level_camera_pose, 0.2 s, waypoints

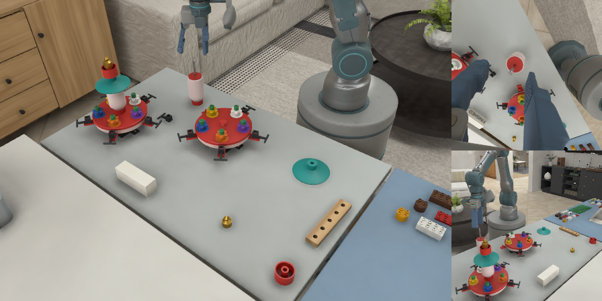R -97 680 1261, 0 100 0, 100 0 0, 66. Base. Camera 1640, -2 67 74, 100 3 0
R476670565500600500600500500066 B500500500

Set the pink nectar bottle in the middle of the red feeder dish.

hold
